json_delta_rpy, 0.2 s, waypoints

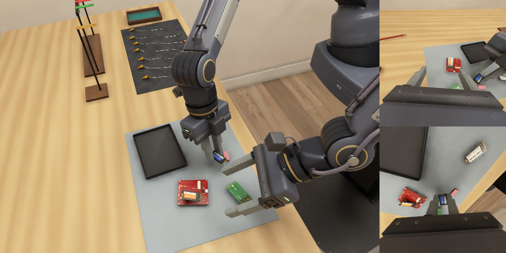R 569 -76 44, -7 23 -97, -96 -29 0, 21. L 608 59 97, 70 -36 -61, -46 -89 0, 82. Camera 783 297 603, -26 -62 -73, -89 45 -6

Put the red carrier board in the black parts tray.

{"right": {"position": {"x": 1.4, "y": -16.0, "z": 31.3}, "rotation": {"roll": -1.1, "pitch": 0.1, "yaw": -1.0}, "grip": 0.10}, "left": {"position": {"x": 2.5, "y": -13.6, "z": -6.8}}}
